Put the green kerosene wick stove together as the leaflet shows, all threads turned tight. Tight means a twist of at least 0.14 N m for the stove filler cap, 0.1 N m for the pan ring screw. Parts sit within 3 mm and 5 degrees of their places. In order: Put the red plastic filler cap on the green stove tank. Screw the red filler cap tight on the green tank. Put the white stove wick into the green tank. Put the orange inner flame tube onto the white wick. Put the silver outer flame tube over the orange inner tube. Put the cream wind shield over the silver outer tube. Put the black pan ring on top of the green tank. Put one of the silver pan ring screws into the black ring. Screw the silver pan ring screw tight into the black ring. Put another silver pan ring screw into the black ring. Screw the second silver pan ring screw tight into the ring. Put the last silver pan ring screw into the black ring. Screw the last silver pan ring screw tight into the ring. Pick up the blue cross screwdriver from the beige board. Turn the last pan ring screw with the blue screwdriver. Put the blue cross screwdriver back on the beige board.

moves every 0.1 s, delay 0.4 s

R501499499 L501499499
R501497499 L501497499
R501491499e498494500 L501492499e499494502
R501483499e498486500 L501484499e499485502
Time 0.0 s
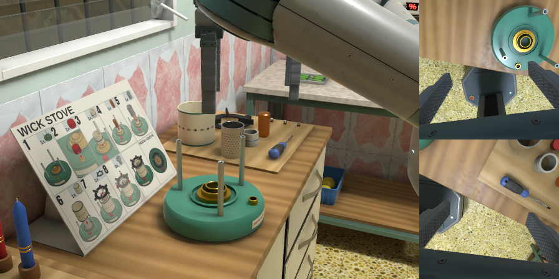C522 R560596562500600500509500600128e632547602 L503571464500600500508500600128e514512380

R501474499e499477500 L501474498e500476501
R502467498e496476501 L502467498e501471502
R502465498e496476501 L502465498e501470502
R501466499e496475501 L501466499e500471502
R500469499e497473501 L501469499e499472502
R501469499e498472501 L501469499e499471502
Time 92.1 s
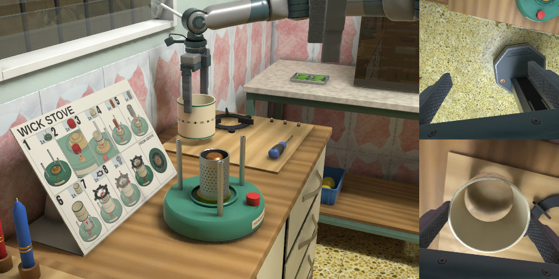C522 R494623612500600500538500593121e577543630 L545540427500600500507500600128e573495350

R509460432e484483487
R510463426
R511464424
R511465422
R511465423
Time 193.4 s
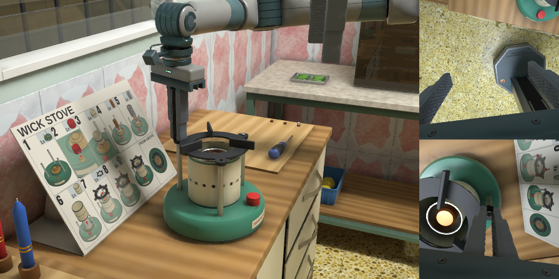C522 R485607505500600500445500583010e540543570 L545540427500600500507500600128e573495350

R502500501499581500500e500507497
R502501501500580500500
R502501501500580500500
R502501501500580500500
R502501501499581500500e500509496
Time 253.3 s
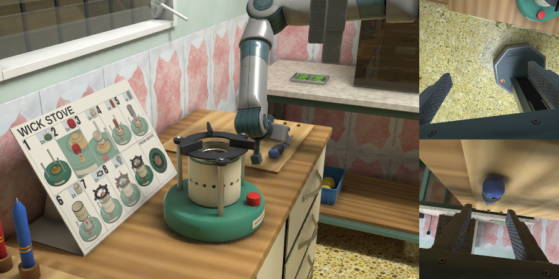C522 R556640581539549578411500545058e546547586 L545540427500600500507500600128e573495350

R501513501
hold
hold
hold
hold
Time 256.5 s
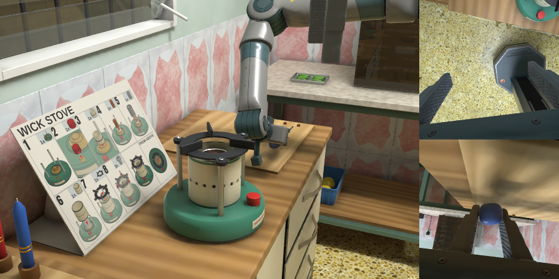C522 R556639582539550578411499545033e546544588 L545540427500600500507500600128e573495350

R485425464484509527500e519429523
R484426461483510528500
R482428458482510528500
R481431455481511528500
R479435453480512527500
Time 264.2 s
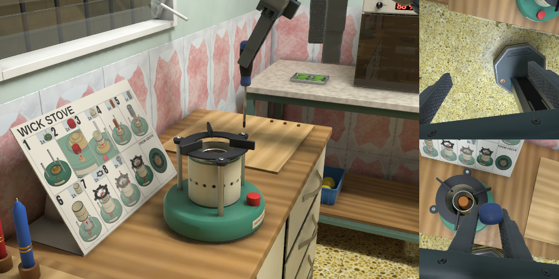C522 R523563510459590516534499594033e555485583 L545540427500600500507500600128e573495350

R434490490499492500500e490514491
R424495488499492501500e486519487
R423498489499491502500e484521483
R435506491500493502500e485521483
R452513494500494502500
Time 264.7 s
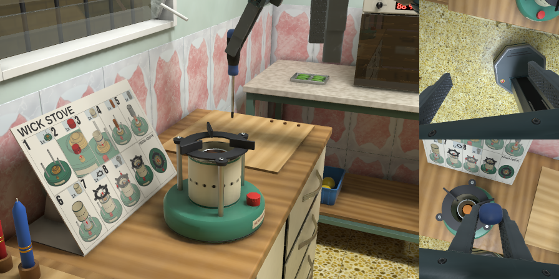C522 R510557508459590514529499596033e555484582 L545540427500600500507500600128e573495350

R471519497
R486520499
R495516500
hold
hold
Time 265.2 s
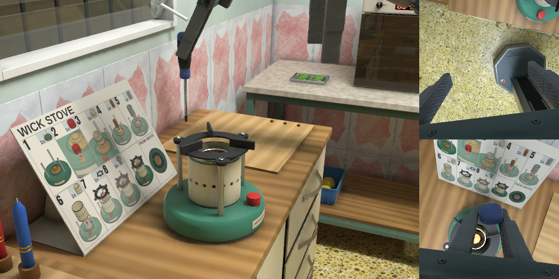C522 R486560505457590510521499598033e549491576 L544540427500600500507500600128e573495350

hold
hold
hold
R502503501
R502506501500499500500
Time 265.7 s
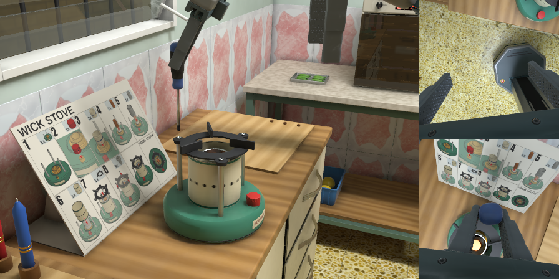C522 R485564505457590509520500598033e548494576 L545540427500600500507500600128e573495350

R502509501
R501509501
R501508501
R501507501
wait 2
R501502501500504500500
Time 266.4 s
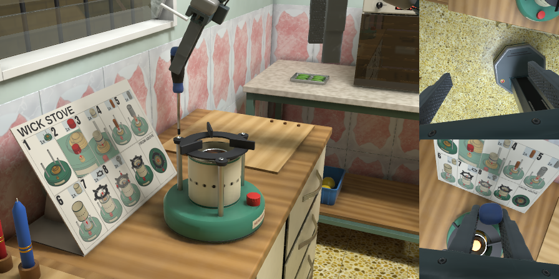C522 R485567505457590509519499598033e548496576 L545540427500600500507500600128e573495350

R501502501500508500500
R501502501500514500500
R501502501500518500500e496498479
R502501502500521500500
R502501502500522500500
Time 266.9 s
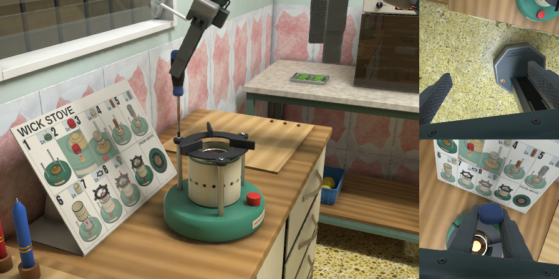C522 R485568505456589509520500598033e547496576 L545540427500600500507500600128e573495350

R502501502500523500500
R502501502500523500500
R502501502500524500500
R502501502500524500500
R502501502499524500500
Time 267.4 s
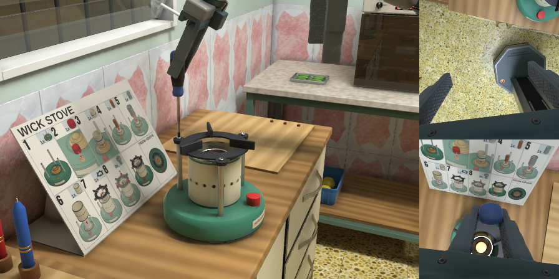C522 R485568505461589521546499589033e546495568 L545540427500600500507500600128e573495350

R502501502499523500500e497502477
R502501502499517500500
R502501502500511500500
hold
hold
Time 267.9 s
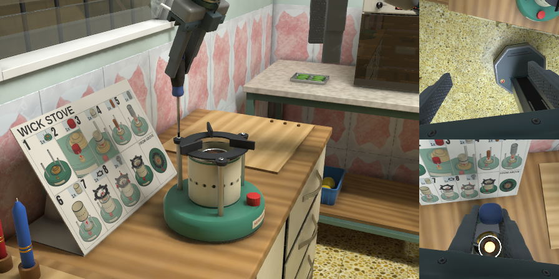C522 R485568505468590531568499573033e544496559 L545540427500600500507500600128e573495350

hold
hold
R501500501500497500500
R501499501500492500500
R501498501500491500500
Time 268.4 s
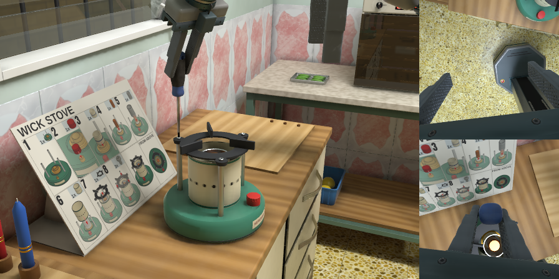C522 R485568505471589534576500565033e544495557 L545540427500600500507500600128e573495350

R501495502499492500500
R502492502500494500500
R502489501
R502488501500498500500
R502488501
R501491501
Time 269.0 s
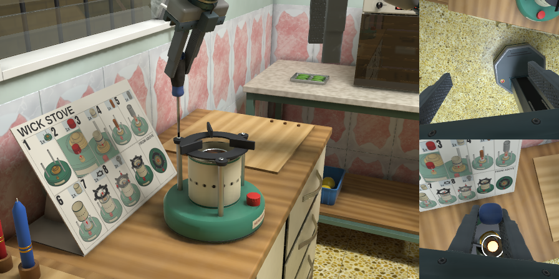C522 R485568505469590531570500571033e545495559 L545540427500600500507500600128e573495350

hold
hold
hold
hold
R502492501
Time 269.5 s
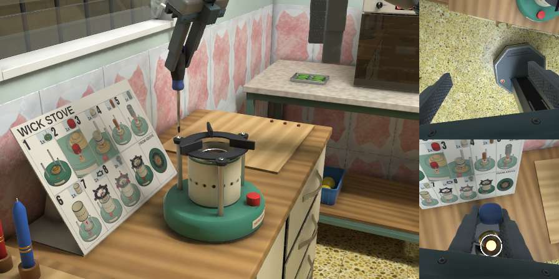C522 R485564505468590531568500573033e545493560 L545540427500600500507500600128e573495350

R503485499500498500500
R509479492499493499500
R517478482499486498500
R527483470499478498500
R534489461499471498500e504491500
R539495455499467499500
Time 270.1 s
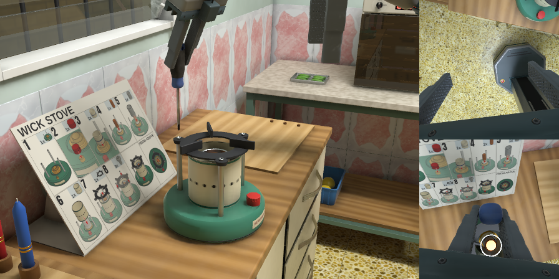C522 R485562505468590530568499574033e546492560 L545540427500600500507500600128e573495350

R541497453499465499500
R541498452499465500500
R539500455500466501500
R533507463500472502500
R525515472500479502500
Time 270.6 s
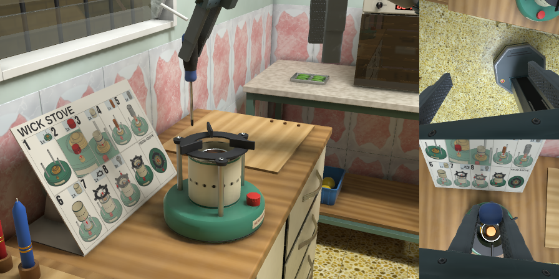C522 R495557492462591518541499591033e548488560 L545540427500600500507500600128e573495350

R516519483
R508520492500494501500e495510496
R504515498
R502508501500499500500
hold
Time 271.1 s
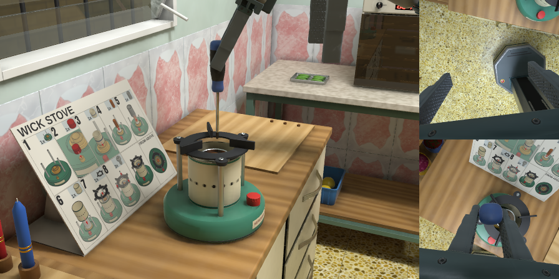C522 R508560475456590502502499600033e547490558 L545540427500600500507500600128e573495350

hold
R502499501
hold
hold
R501502501
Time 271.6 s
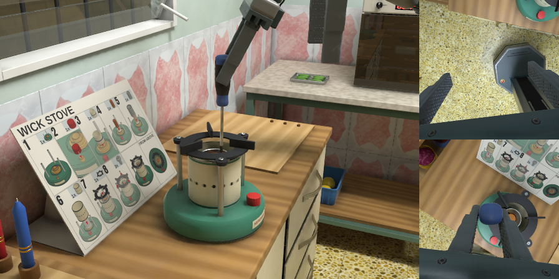C522 R508564475456590501500499600033e546491558 L545540427500600500507500600128e573495350

R501506501500499500500
R501508501
R501509501
R501508501
R502507501
hold
R502502501
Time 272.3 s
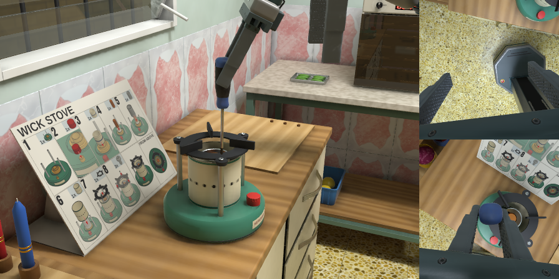C522 R508566474456590500499499600033e545492558 L545540427500600500507500600128e573495350

R502502501500504500500
R501502501500508500500
R501502501500514500500
R501501502500518500500
R501501502500521500500
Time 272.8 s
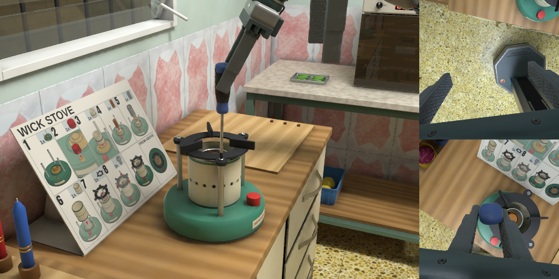C522 R508568474455590500499499600033e545493558 L545540427500600500507500600128e573495350

R502501502500522500500e501498477
R502501502500523500500
R502501502499523500500
R502501502499523500500
R502501502499524500500
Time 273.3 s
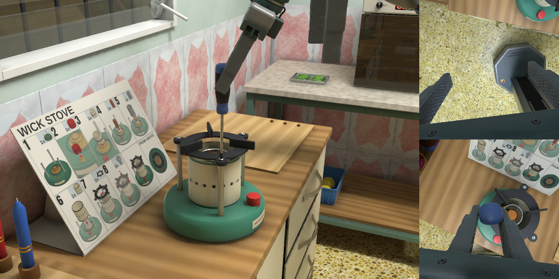C522 R508568474457590511522499598033e545493551 L545540427500600500507500600128e573495350

R502501502500524500500
R502501502500523499500
R502501502500518500500
hold
hold
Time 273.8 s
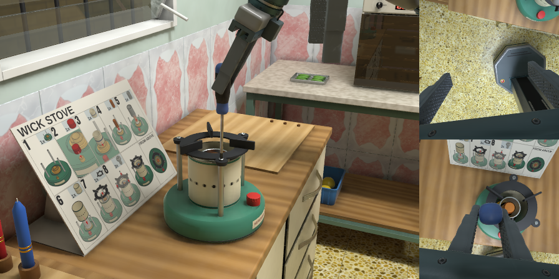C522 R508568475461589521546499589033e545492543 L545540427500600500507500600128e573495350

hold
R501501502499502499500
hold
R501500501500501499500
R501500501500497499500
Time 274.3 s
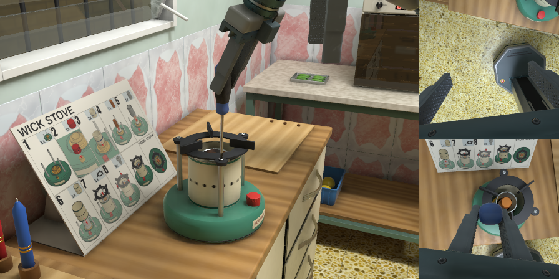C522 R509568475464589528561500579033e545493539 L545540427500600500507500600128e573495350

R501499501500492499500e500499506
R501498502499491500500
R502495502499492500500
R502492502500495500500
R502489501500496500500
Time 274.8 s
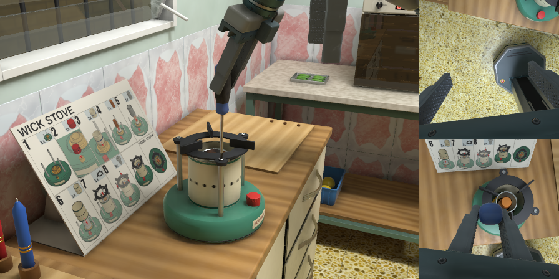C522 R508568475465589527560499580033e545493539 L545540427500600500507500600128e573495350

R501488500
R501488500
R501491501
hold
hold
